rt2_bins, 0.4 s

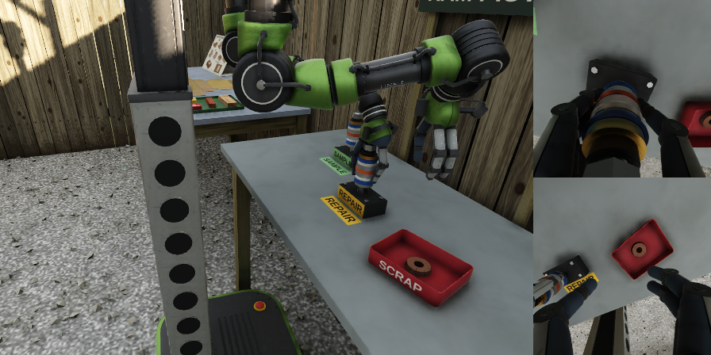R 395 -274 227, 0 -2 -100, -25 -97 2, 69, tips 0 -44 146, 12 43 146, -12 42 147. L 398 -68 108, -5 -1 -100, 26 -97 0, 41, tips 0 26 151, 12 -32 152, -12 -34 152. Base. Camera -107 -807 520, 25 86 -45, 96 -27 2

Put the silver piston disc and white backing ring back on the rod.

0 128 128 128 128 128 128 115 128 128 128 128 128 128 128 128 128 127 132 176 130 120 128 162 128 149 133 128 110 131 128 110 130 128 128 128
